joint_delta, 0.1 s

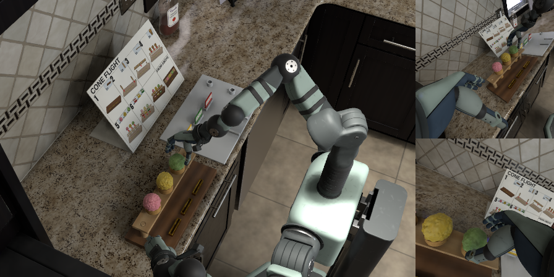R joints 130 19 65 107 56 8 20, 539 -11 166, 10 39 -91, 97 -24 0, 66, tips 13 0 104, 18 79 105, 3 78 105, -11 79 102. L joints 167 81 57 107 84 -37 -64, 382 332 258, -14 -39 -91, -94 33 0, 81, tips 13 10 103, 18 -89 104, 3 -90 105, -11 -90 102. Torso joints 738. Base. Camera 64 819 1506, 25 -56 -79, -90 -43 2

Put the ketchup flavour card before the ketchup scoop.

R518541493507496480468503t500499500i500502500m500502499r500501500 L499499500501498500502500 B500500500
